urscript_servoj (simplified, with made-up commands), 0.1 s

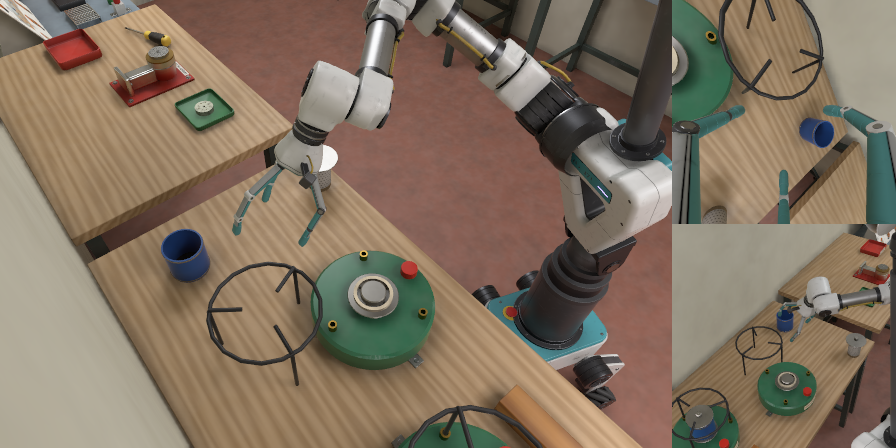R joints 147 40 -116 110 96 -68 106, 733 -147 190, 44 5 -89, 70 -64 31, 134, tips 0 -73 200, 64 37 199, -63 36 200. Torso joints 157. Base. Camera 802 475 938, -20 -60 -78, -95 32 -1
servoj([2.5640, 0.6929, -2.0333, 1.9125, 1.6840, -1.1838, 1.8451])
rq_move(60)
set_thumb([0.000, -0.073, 0.200])
set_index([0.064, 0.037, 0.199])
set_middle([-0.063, 0.036, 0.200])
set_torso([0.157])
set_base([0.000, 0.000, 0.0000])

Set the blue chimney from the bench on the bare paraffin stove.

servoj([2.4885, 0.6300, -2.0310, 1.6804, 1.7165, -1.1919, 1.8246])
set_middle([-0.064, 0.036, 0.200])
